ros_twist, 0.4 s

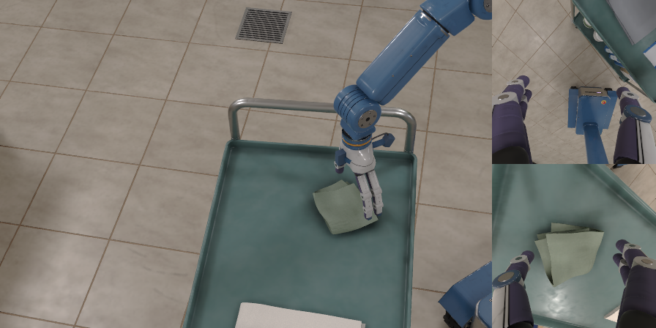R 597 -285 877, 2 6 -100, 12 99 6, 124, tips 0 -71 146, 12 70 147, -12 69 147. L 659 225 826, 0 0 -100, 0 -100 0, 126, tips 0 75 145, 12 -74 147, -12 -74 147. Camera 1274 558 2261, -29 -57 -77, -85 52 -7

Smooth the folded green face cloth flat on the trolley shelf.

right_twist: {linear: {x: 0.001, y: 0.004, z: -0.021}, angular: {x: 0.03, y: 0.00, z: -0.04}}
right_gripper: {position: 0.124}
right_thumb: {thumb_x: 0.000, thumb_y: 0.000, thumb_z: 0.000}
right_index: {index_x: 0.000, index_y: 0.000, index_z: 0.000}
right_middle: {middle_x: 0.000, middle_y: 0.000, middle_z: 0.000}
left_twist: {linear: {x: 0.000, y: 0.000, z: 0.000}, angular: {x: 0.00, y: 0.00, z: 0.00}}
left_gripper: {position: 0.126}
left_thumb: {thumb_x: 0.000, thumb_y: 0.000, thumb_z: 0.000}
left_index: {index_x: 0.000, index_y: 0.000, index_z: 0.000}
left_middle: {middle_x: 0.000, middle_y: 0.000, middle_z: 0.000}
